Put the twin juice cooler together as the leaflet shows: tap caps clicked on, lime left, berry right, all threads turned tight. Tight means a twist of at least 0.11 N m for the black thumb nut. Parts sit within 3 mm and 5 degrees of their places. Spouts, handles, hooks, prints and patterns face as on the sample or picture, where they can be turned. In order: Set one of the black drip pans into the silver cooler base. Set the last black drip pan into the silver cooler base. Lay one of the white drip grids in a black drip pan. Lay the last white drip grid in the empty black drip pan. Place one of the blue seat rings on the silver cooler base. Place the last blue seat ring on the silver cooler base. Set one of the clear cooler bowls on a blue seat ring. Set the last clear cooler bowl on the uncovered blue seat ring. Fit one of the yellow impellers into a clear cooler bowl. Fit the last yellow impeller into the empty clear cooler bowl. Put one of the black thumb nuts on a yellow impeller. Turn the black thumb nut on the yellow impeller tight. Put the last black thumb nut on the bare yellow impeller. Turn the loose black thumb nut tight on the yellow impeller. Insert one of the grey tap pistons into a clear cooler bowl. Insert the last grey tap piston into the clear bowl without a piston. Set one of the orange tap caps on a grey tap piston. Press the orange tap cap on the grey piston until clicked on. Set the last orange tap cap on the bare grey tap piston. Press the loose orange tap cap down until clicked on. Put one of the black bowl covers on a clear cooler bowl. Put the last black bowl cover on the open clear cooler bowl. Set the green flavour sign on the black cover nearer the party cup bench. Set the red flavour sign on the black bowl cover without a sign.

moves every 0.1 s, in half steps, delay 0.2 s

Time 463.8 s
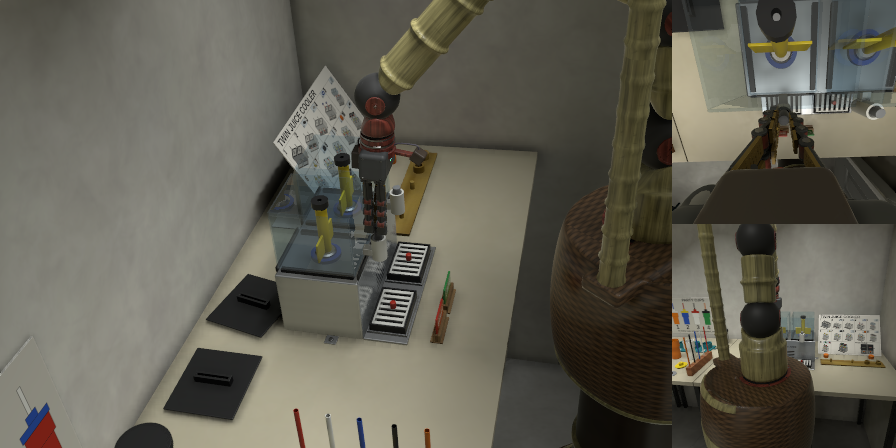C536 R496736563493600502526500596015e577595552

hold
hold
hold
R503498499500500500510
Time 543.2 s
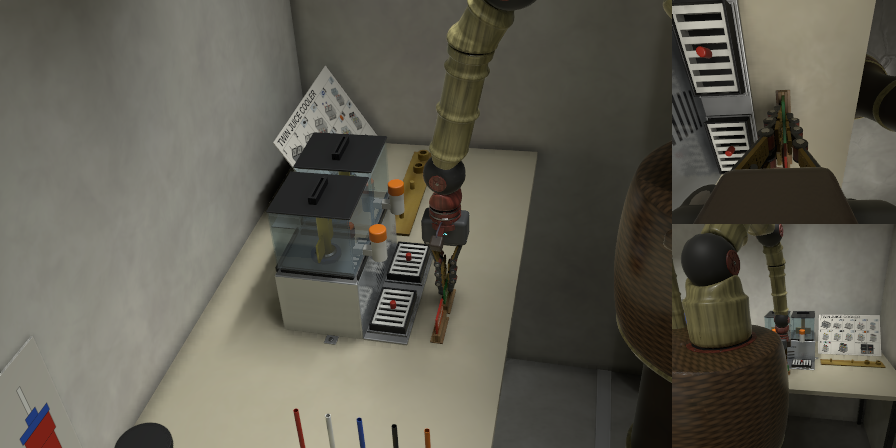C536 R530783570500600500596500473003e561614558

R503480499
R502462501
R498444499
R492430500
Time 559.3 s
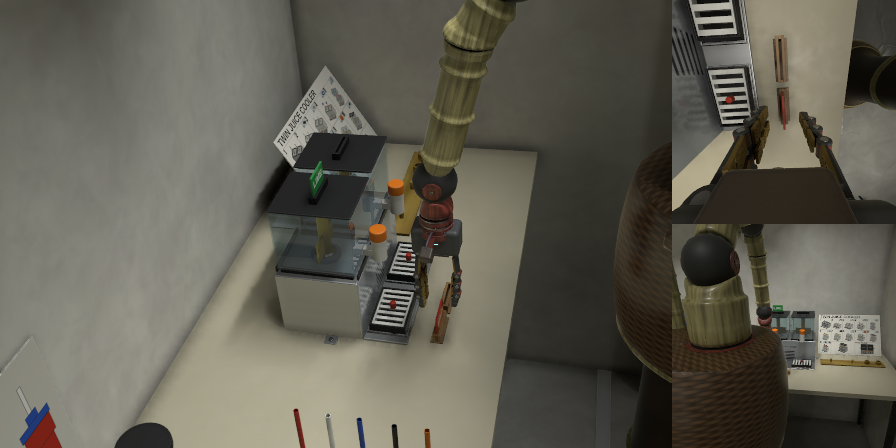C536 R524772548500600500596500472050e559604540

hold
hold
hold
R502496501
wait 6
R503508499500498500468
R503520499
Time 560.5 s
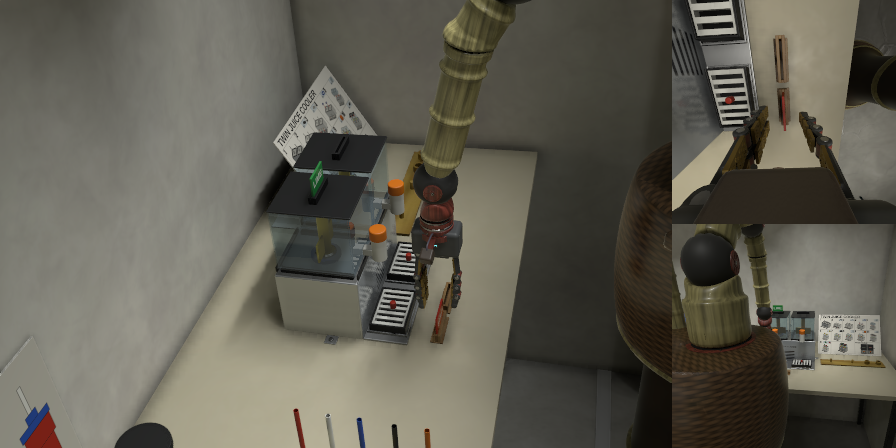C536 R524773548500600501596500472050e559605540

R503532499
R503536499
R503530499
R503518499
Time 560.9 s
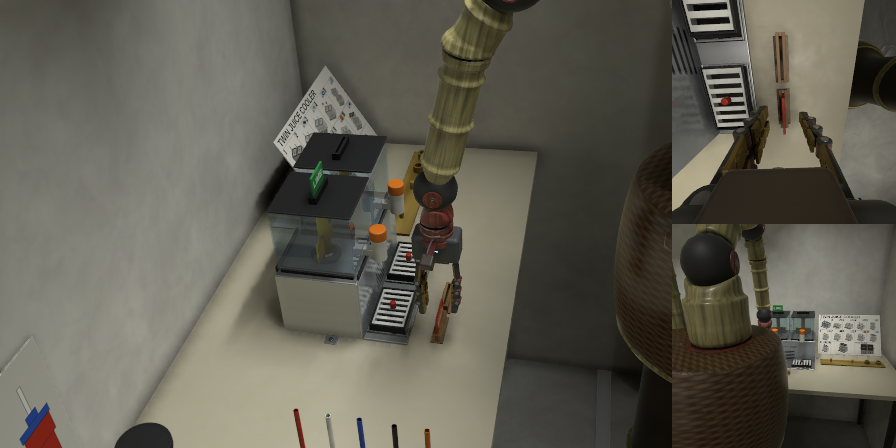C536 R524778548500600500596500473049e558609540

R503506499
R504500499
hold
R504496499500500500482
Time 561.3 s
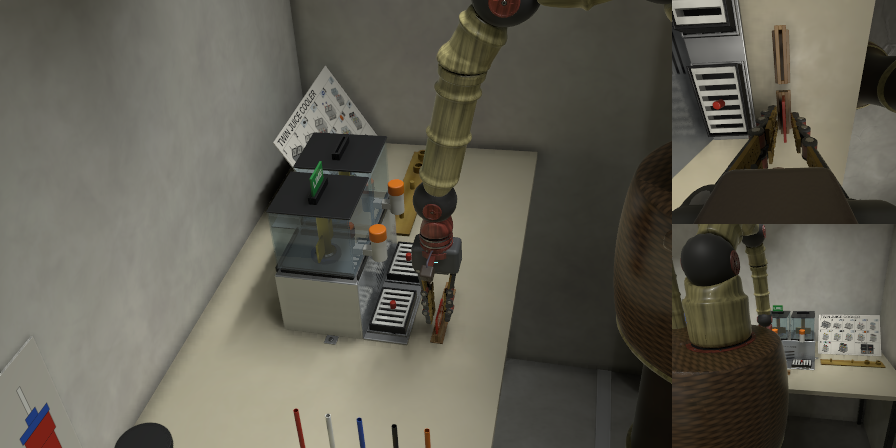C536 R524783548500600500596500473022e556614541

hold
hold
hold
hold
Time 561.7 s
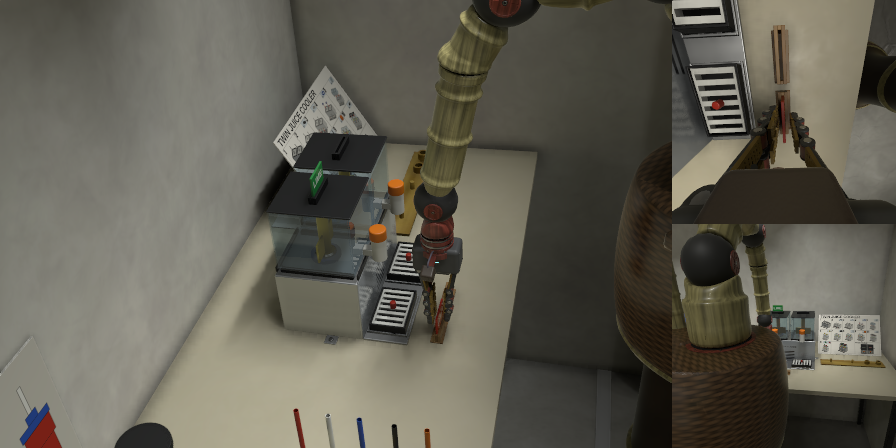C536 R524783548500600500596500473018e556614541

hold
hold
hold
hold
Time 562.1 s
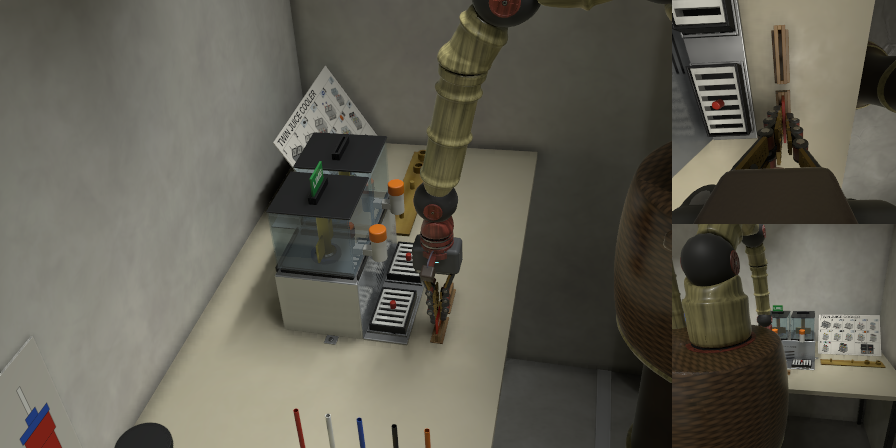C536 R524783548500600500596500473004e556614541

hold
hold
hold
R502480501
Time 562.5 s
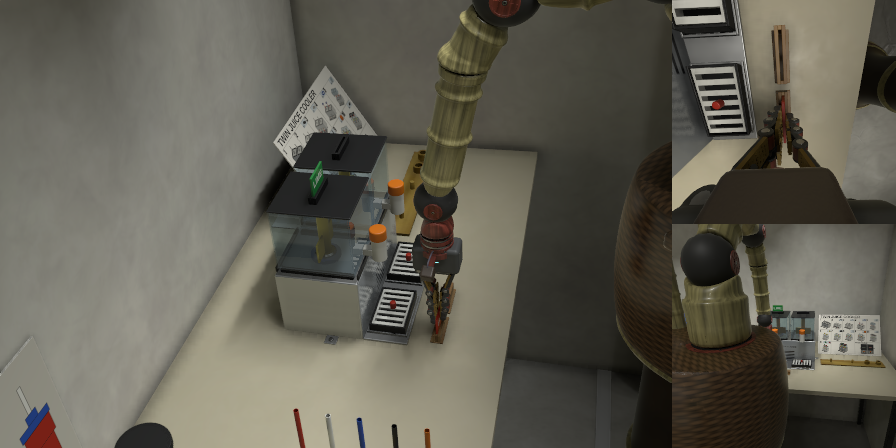C536 R524783548500600500596500473003e556614541

R502462501
R501448504
R496440511
R488432526
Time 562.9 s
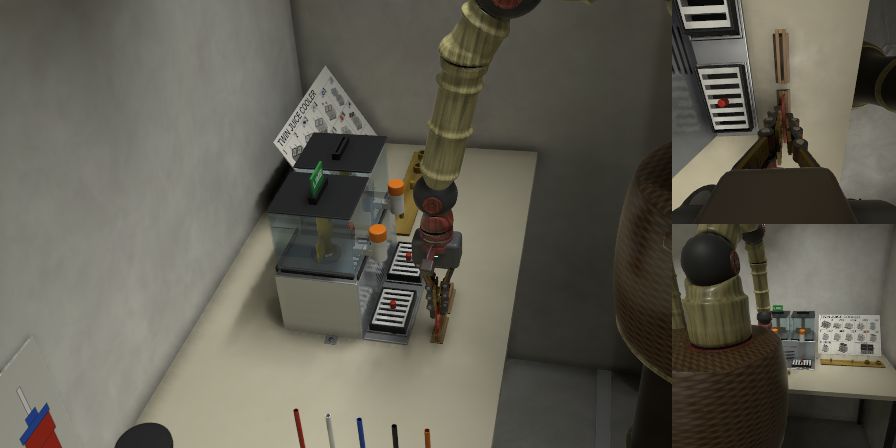C536 R524778548500600501596500473003e557611541

R481424540
R475410553
R473400561
R472394562
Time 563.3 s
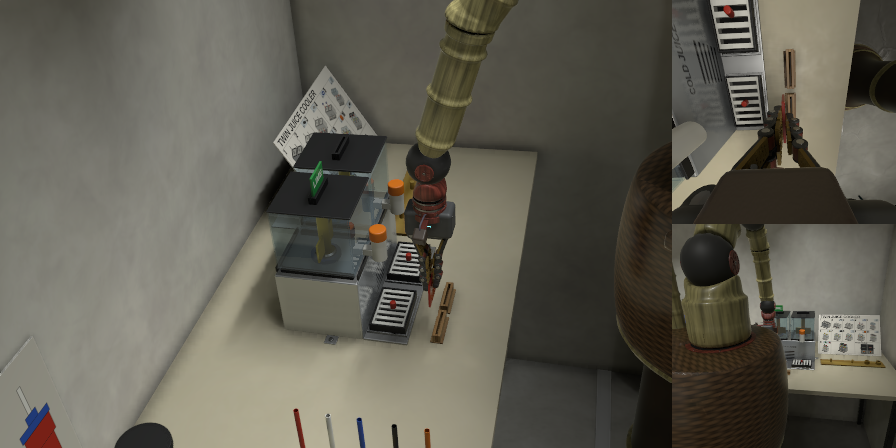C536 R521763555500600500596500473003e562599543

R475396561
R473396559
R471394560
R470394562
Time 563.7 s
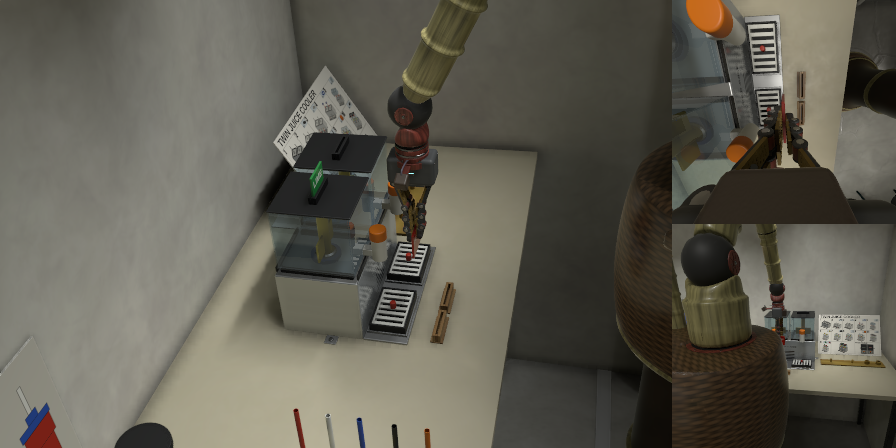C536 R515744567500600500596500473003e570586547

R470396562
R473398561
R473398561
R471410558
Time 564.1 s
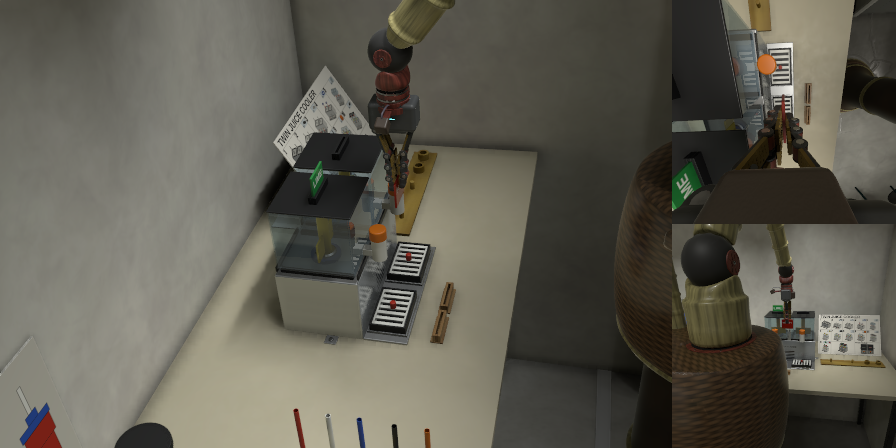C536 R507719582500600500596500473003e576576551

R466426556500498500500
R452448558
R440466563
R430486562
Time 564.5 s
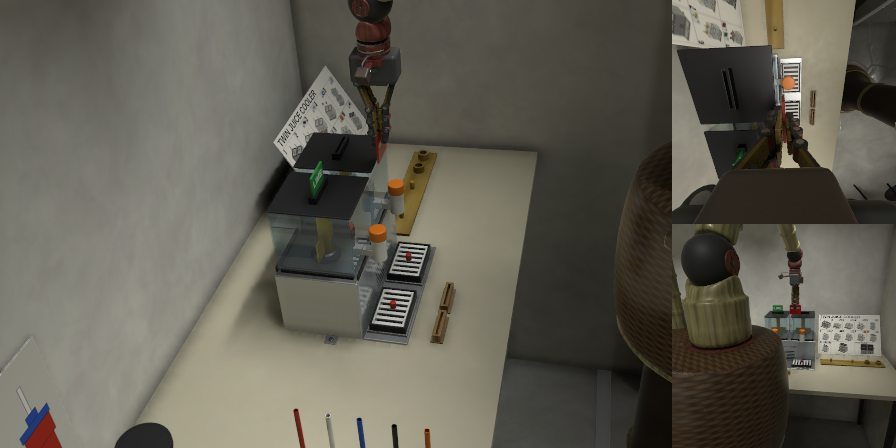C536 R500700595500600500597500474003e579572554

R428500555
R444506539
R464506522
R481502509
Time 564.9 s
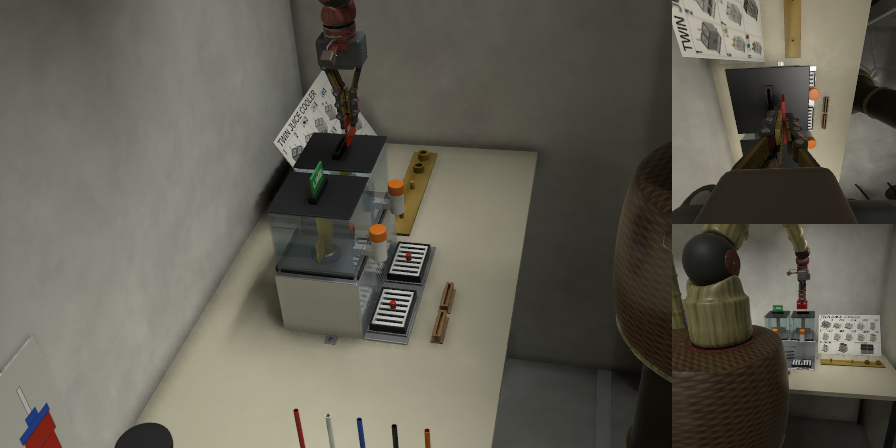C536 R484699608501600500596499474003e570583562

R493500502
hold
hold
hold
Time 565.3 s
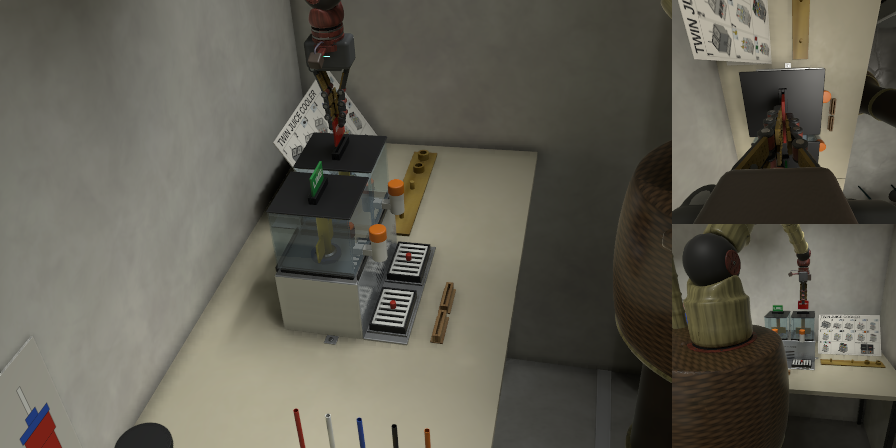C536 R479700611500600500597500474003e566589564

R502498501
hold
hold
hold
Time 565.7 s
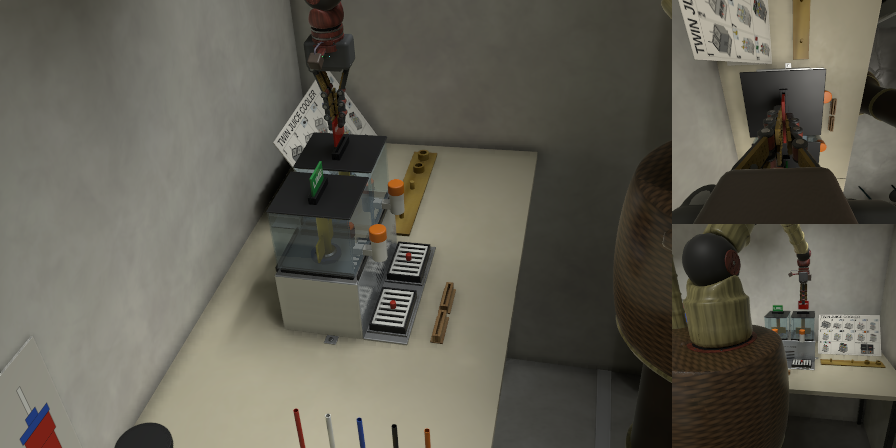C536 R479700611500600500597500474003e566590564

hold
hold
hold
R504494499
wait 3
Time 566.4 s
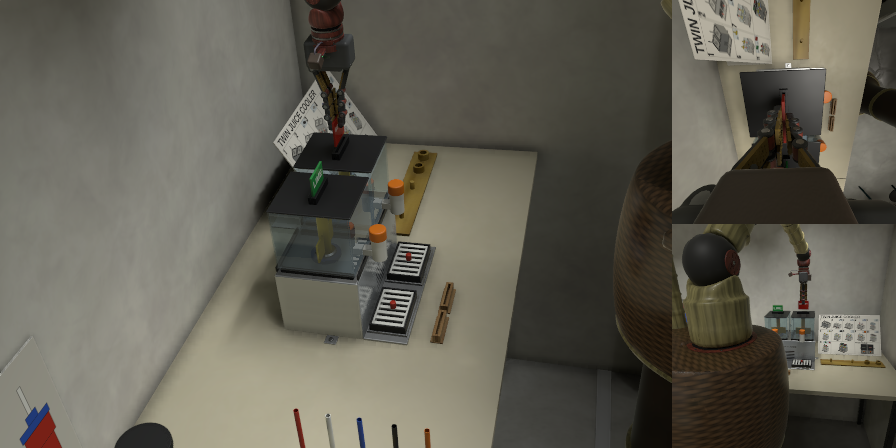C536 R479700611500600500597500474003e566590564

R504506499
R504514499
R504516499
R504510499
hold
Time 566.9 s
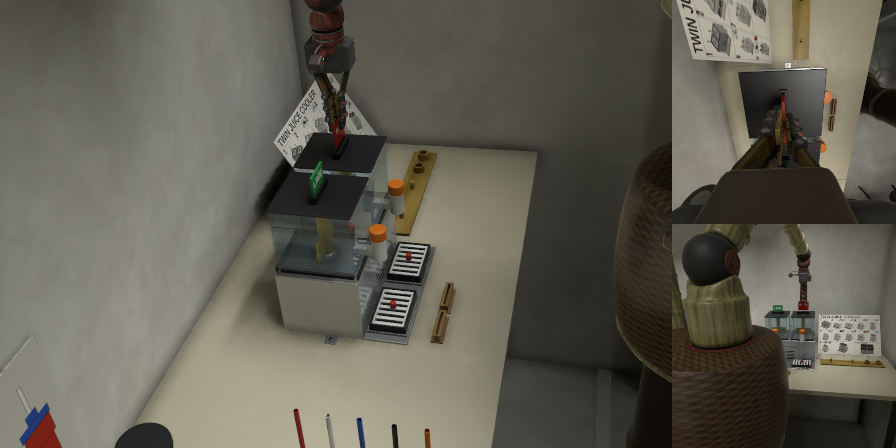C536 R479702611500600500597500474003e565590564

R505498497
hold
hold
R504504499
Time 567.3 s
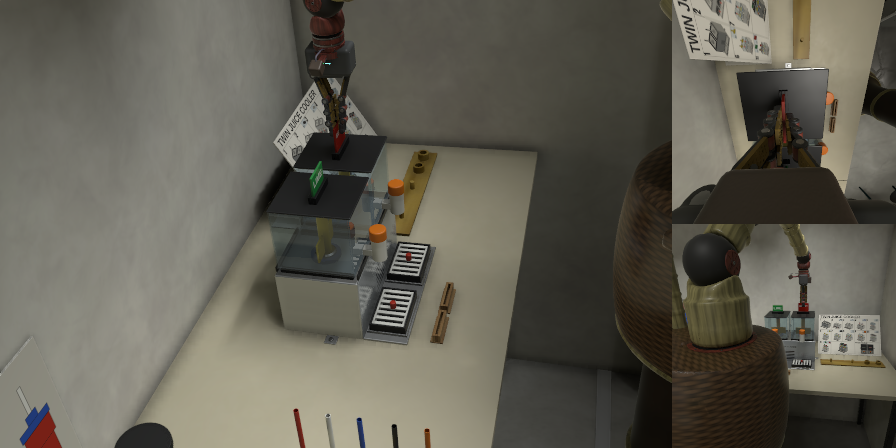C536 R479704611500600500597500474003e565591564

R504512499
R504514499
R502508501
R504500499
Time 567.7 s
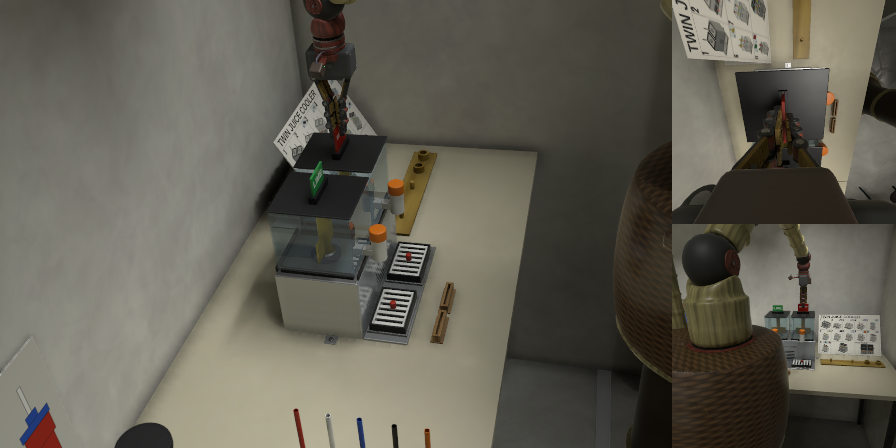C536 R479705611500600500597500474003e565592564

hold
hold
R504496499
R503498499500500500510
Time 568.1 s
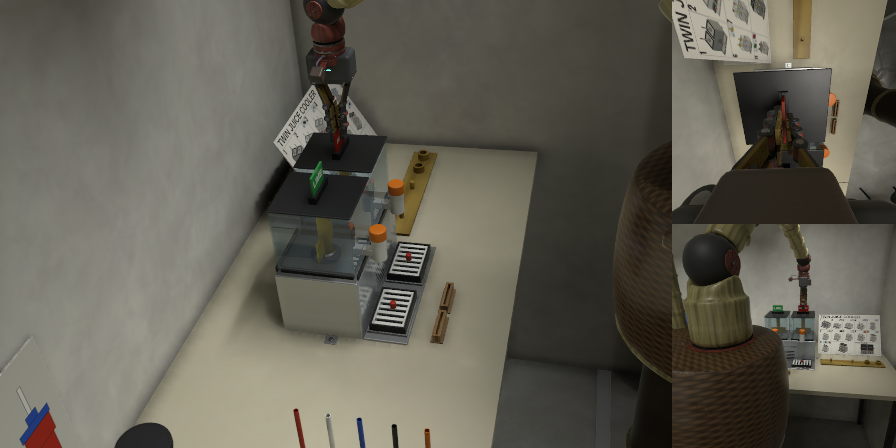C536 R479707611500600500597500474003e564593564

R503496499500500500507
hold
R504496499
hold
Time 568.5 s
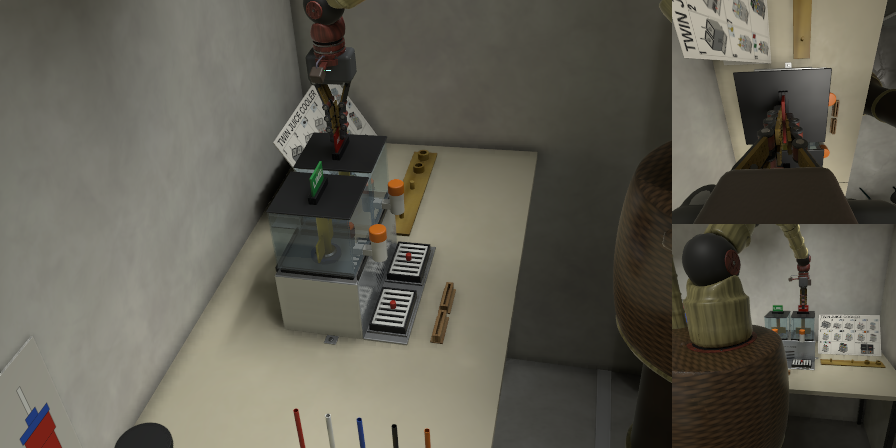C536 R479707611500600500597500474003e564593565

hold
hold
hold
R504480499
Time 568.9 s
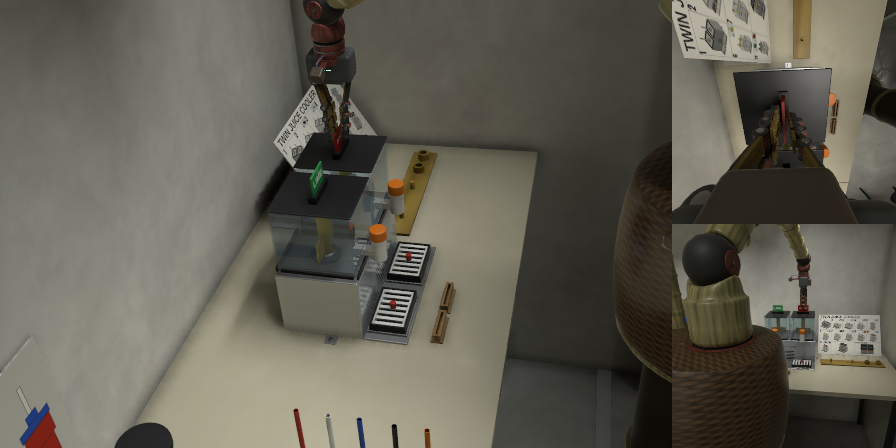C536 R479707611500600500597500474013e564593565

R504464499
R508456496
R515460492500498500540
R528462484500492500540
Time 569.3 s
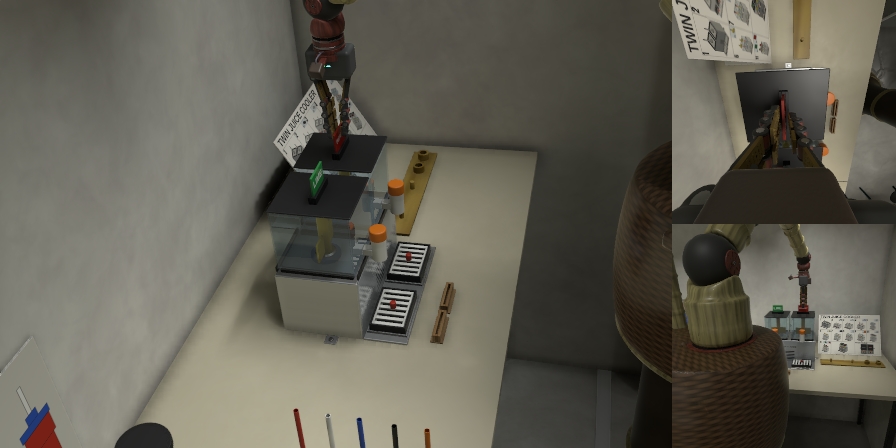C536 R479705611500600500597500474013e565591564

R543466476500486500540
R564468462500480500540
R581466450500474500540
R594468441500470500540
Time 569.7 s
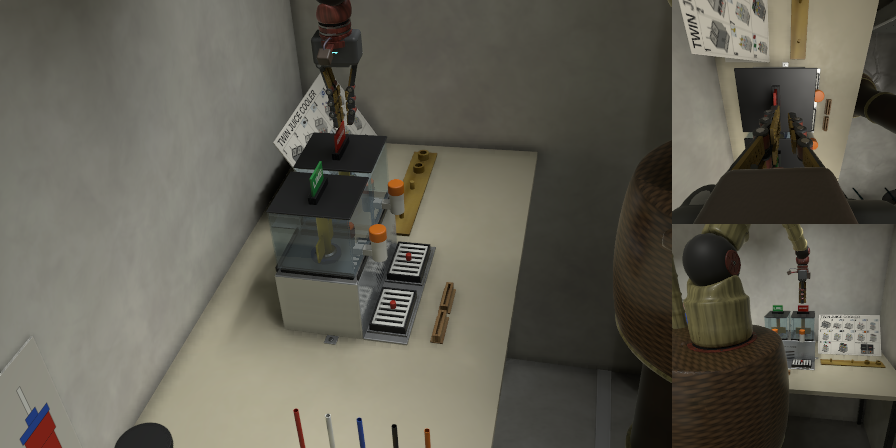C536 R483697608500600501598500478013e570583561

R601472437499468497540
R601476437499468497540
R599478439499466497540
R599480439499466497533
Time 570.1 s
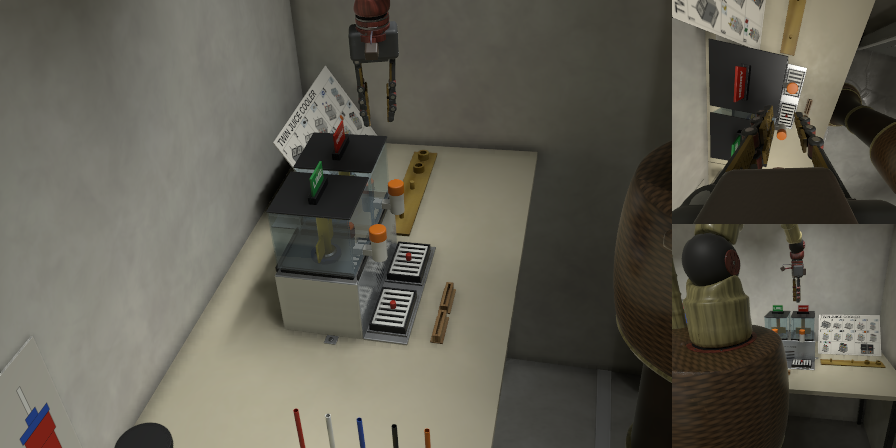C536 R504691595499600501600501501038e584566552

R597480438497468497500
R589480444496472499500
R578482451498474499500
R559486464499480497500
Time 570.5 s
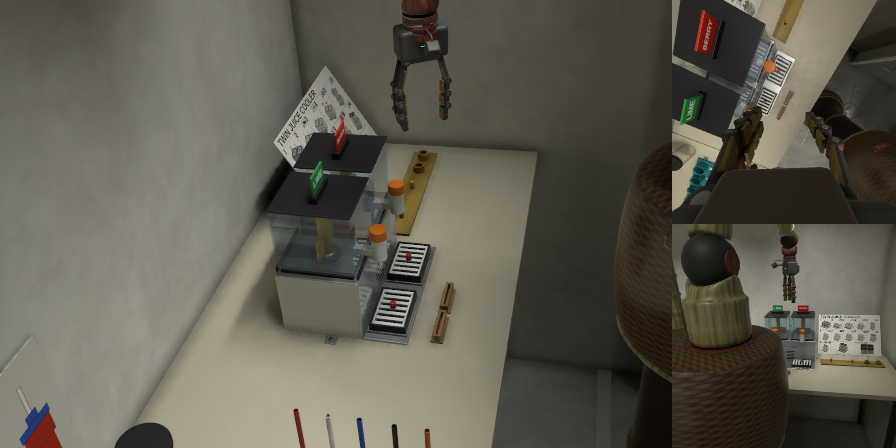C536 R525687582499600501597500526074e600554543

R541490477499488497500
R523494488499494497500
R513496493499496497500
hold
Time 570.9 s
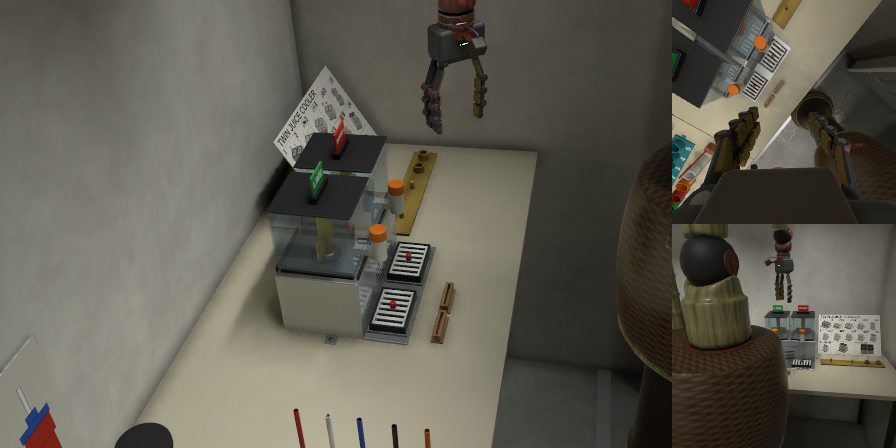C536 R538684574499600500592501540080e611549537

hold
R507496498
hold
R504496499
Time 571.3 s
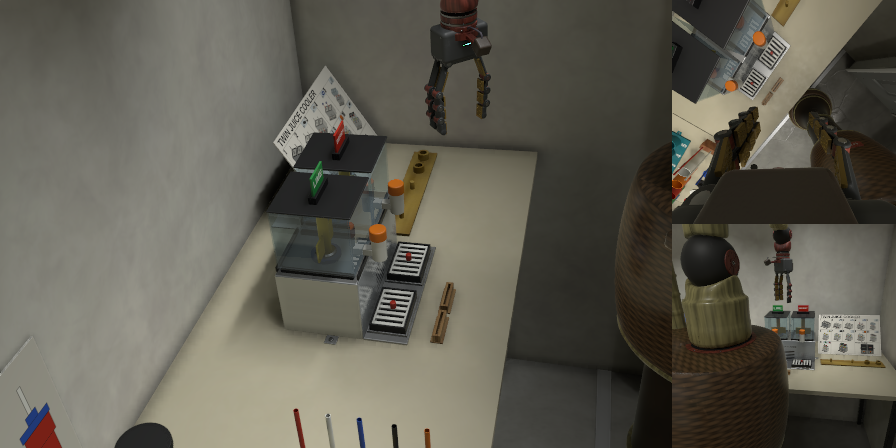C536 R539684573500600500591500542080e612548536

hold
hold
hold
hold
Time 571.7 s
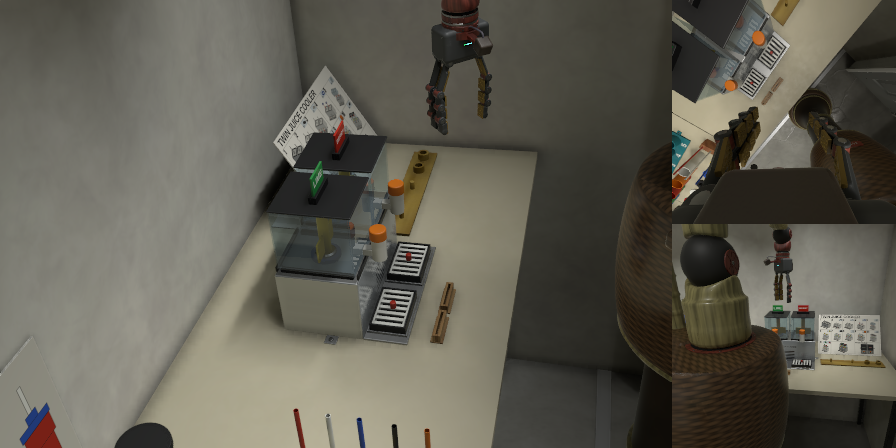C536 R539684573500600500591500542080e612548536

hold
hold
hold
hold
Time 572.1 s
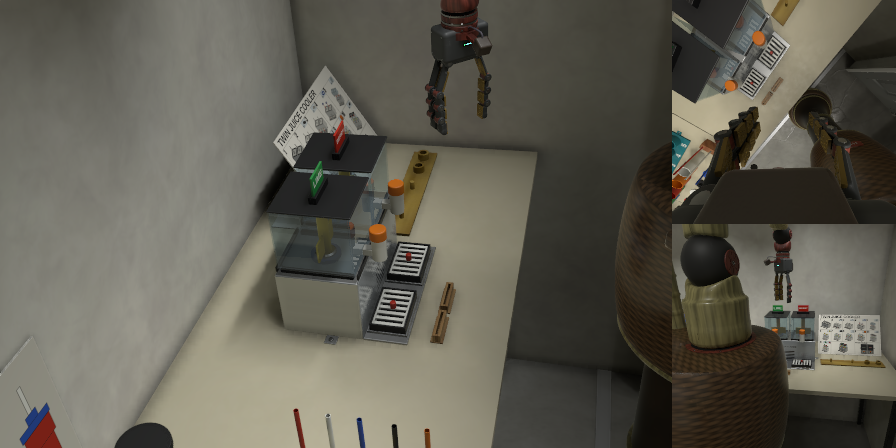C536 R539684573500600500591500542080e612548536

hold
hold
hold
hold
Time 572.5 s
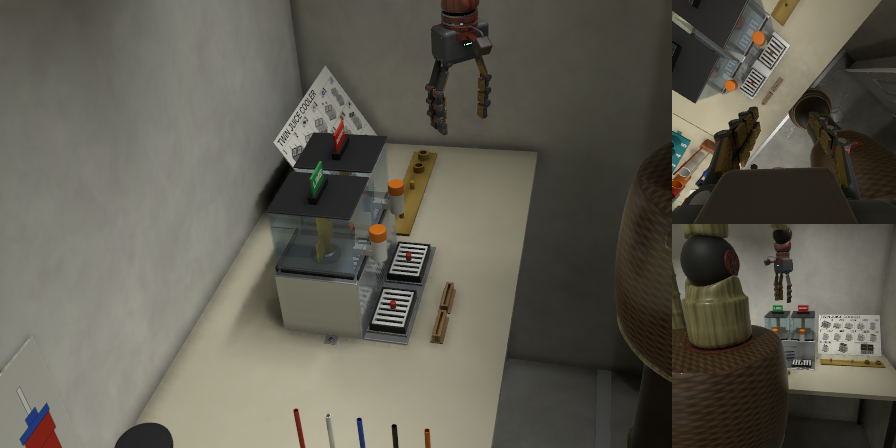C536 R539684573500600500591500542080e612548536

done
